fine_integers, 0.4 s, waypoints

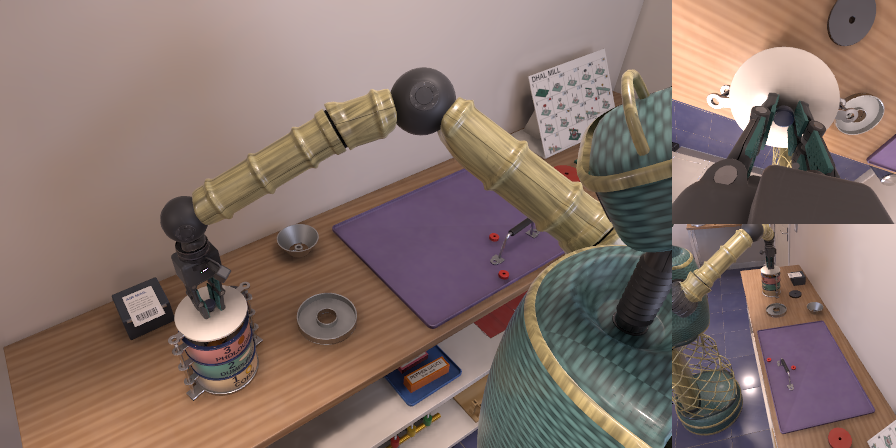R 719 310 237, 0 -1 -100, -3 -100 1, 25. Base. Camera -46 583 1087, 59 -49 -65, -65 -76 -3
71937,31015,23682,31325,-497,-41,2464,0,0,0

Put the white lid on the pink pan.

71790,30915,23422,31325,-502,-72,32,2,0,-4
